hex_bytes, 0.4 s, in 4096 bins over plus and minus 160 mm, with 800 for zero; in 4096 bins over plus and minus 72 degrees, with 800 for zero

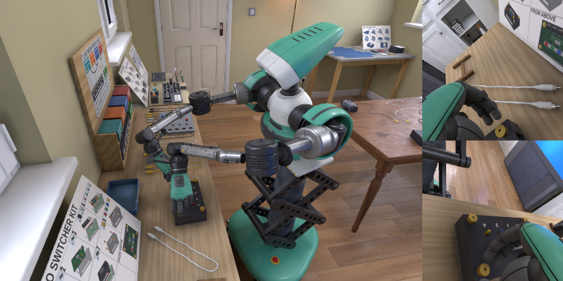R -157 726 820, 0 100 0, 89 0 -45, 24, tips 15 27 124, 24 66 125, 6 67 125, -10 40 66, -21 39 59. L -118 725 662, -1 100 0, -15 0 99, 24, tips 15 -27 124, 24 -66 125, 6 -67 125, -10 -40 66, -21 -39 59. Base. Camera 805, 0 54 84, 100 -1 0

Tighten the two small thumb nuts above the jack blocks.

8067FC8A9800800800BF48008008008008008008008008008008008008008008008017FB8A0800800800BEB800800800800800800800800800800800800800800800800800800
